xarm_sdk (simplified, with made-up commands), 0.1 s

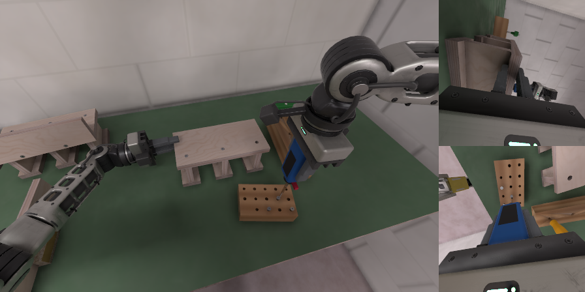R 337 -159 210, 0 0 -100, 99 15 0, 42. L 488 136 107, 31 -95 0, 0 0 100, 18. Base. Head 0 50. Camera 117 0 534, 64 1 -77, 1 -100 0
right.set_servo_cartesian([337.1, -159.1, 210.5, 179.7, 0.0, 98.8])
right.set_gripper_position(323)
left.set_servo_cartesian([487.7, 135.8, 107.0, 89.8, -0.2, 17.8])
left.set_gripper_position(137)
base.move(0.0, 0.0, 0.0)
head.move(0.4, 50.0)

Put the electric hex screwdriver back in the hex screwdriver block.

right.set_servo_cartesian([336.1, -156.1, 204.5, 179.8, -0.1, 98.8])
right.set_gripper_position(245)
left.set_servo_cartesian([486.5, 136.7, 102.2, 90.2, -0.1, 17.7])
left.set_gripper_position(3)
base.move(-0.1, 0.0, 0.0)
head.move(0.6, 50.0)
